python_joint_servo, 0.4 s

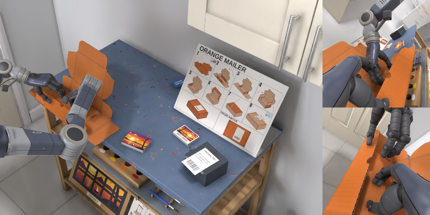R joints 22 68 -77 56 95 -64 -55, 582 -43 797, 0 0 -100, 18 98 0, 40, tips 15 20 124, 23 74 125, 7 75 125, -10 41 66, -22 39 59. L joints 18 23 -19 88 66 -69 -59, 538 46 850, 27 -48 -84, -41 73 -54, 62, tips 17 -8 124, 24 -85 125, 6 -85 125, -10 -40 66, -22 -39 60. Torso joints 507. Base. Camera -202 -1172 2039, 56 48 -68, 65 -76 0
right.servo_j([0.384, 1.185, -1.352, 0.973, 1.651, -1.110, -0.968])
right.gripper.move(0.040)
right.move_thumb(0.015, 0.020, 0.124)
right.move_index(0.023, 0.074, 0.125)
right.move_middle(0.007, 0.075, 0.125)
right.move_ring(-0.010, 0.041, 0.066)
right.move_little(-0.022, 0.039, 0.059)
left.servo_j([0.317, 0.400, -0.335, 1.536, 1.159, -1.212, -1.025])
left.gripper.move(0.062)
left.move_thumb(0.017, -0.008, 0.124)
left.move_index(0.024, -0.085, 0.125)
left.move_middle(0.006, -0.085, 0.125)
left.move_ring(-0.010, -0.040, 0.066)
left.move_little(-0.022, -0.039, 0.060)
torso.move(0.507)
base.move(0.000, 0.000, 0.000)

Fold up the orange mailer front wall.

right.servo_j([0.381, 1.172, -1.359, 0.964, 1.648, -1.108, -0.980])
right.gripper.move(0.044)
right.move_thumb(0.015, 0.017, 0.125)
right.move_index(0.024, 0.076, 0.126)
right.move_middle(0.007, 0.076, 0.126)
right.move_little(-0.021, 0.039, 0.059)
left.servo_j([0.309, 0.429, -0.334, 1.476, 1.190, -1.211, -1.073])
left.gripper.move(0.053)
left.move_thumb(0.011, -0.016, 0.124)
left.move_little(-0.021, -0.039, 0.060)
